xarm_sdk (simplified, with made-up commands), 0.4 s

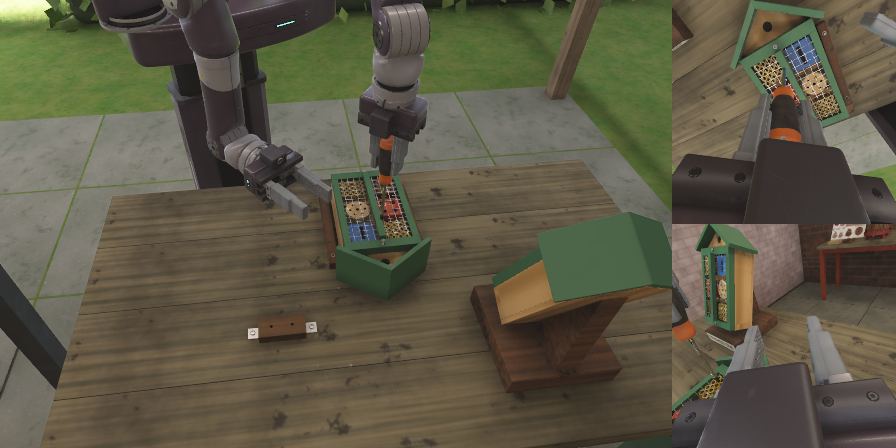R 506 -70 219, 96 26 -5, 26 -97 0, 46. L 520 66 254, -1 0 -100, -89 -46 1, 27. Base. Camera 1026 -342 763, -60 36 -71, 52 86 0
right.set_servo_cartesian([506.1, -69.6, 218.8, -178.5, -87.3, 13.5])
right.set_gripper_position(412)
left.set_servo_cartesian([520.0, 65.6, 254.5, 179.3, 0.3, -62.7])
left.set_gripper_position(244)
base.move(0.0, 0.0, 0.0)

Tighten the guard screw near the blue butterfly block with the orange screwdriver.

right.set_servo_cartesian([505.8, -69.2, 219.0, -179.0, -87.4, 14.0])
left.set_servo_cartesian([547.4, 53.7, 254.5, 179.6, 0.1, -39.0])
left.set_gripper_position(157)
